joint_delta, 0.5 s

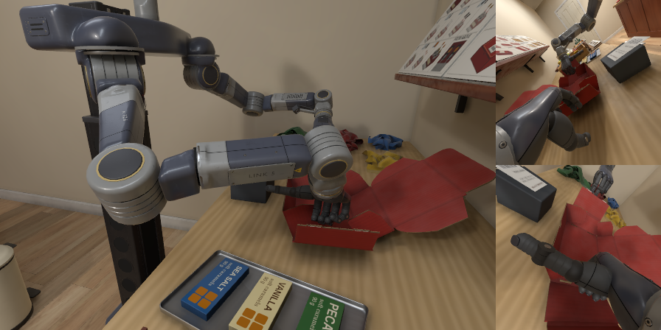R joints 45 65 -77 73 93 -76 -56, 520 -167 37, -7 -2 -100, 20 98 -3, 2, tips 123 15 39, 19 31 85, 6 33 84, -9 30 82, -16 33 73. L joints 59 66 -76 71 116 -83 -81, 497 226 88, 3 -31 -95, -7 95 -31, 52, tips 15 -13 124, 23 -80 125, 7 -81 125, -10 -40 66, -22 -39 60. Torso joints 530. Base. Camera 525 -714 378, -27 90 -34, 96 28 -1

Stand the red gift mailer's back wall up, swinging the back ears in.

R500500500500500500500501t501499500i500500499m500500501r500500499l502501501 L434445510540517589539501t500500500i500500500m500500500r500500500l500500500 B500500500
